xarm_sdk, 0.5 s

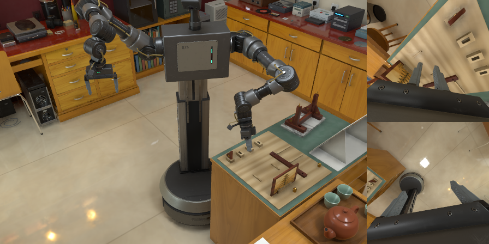R 421 -471 544, 0 0 -100, 0 -100 0, 110. L 454 232 144, 31 16 -94, -89 40 -22, 28. Base. Camera 1785 -225 1332, -80 7 -59, 11 99 -3
right.set_servo_cartesian([421.2, -471.5, 543.5, 179.9, 0.0, 0.0])
right.set_gripper_position(850)
left.set_servo_cartesian([453.9, 232.2, 143.8, -166.7, 15.2, -111.0])
left.set_gripper_position(217)
base.move(0.0, 0.0, 0.0)

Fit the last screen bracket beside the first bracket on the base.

right.set_servo_cartesian([421.0, -471.9, 543.4, 180.0, 0.0, 0.0])
left.set_servo_cartesian([372.4, 135.3, 121.0, -179.0, 23.7, -148.2])
